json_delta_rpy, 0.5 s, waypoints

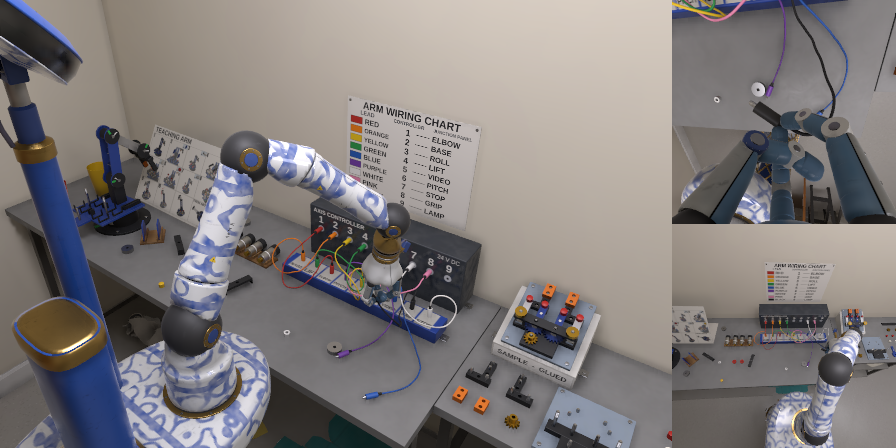R 461 -156 1020, 9 17 -98, -49 -85 -19, 14, tips 0 28 101, 8 0 142, -9 0 143. Base. Camera -372 -681 1841, 67 52 -53, 62 -79 1

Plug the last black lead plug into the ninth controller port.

{"arm": {"position": {"x": 138.7, "y": -30.9, "z": 30.0}, "rotation": {"roll": 1.9, "pitch": -4.9, "yaw": -33.3}, "thumb": {"thumb_x": 0.0, "thumb_y": -0.1, "thumb_z": 0.5}, "index": {"index_x": -16.8, "index_y": -2.8, "index_z": -10.2}, "middle": {"middle_x": 16.4, "middle_y": -2.2, "middle_z": -9.3}}, "base": {"forward": 0.0, "left": -0.4, "turn_left": 0.0}}
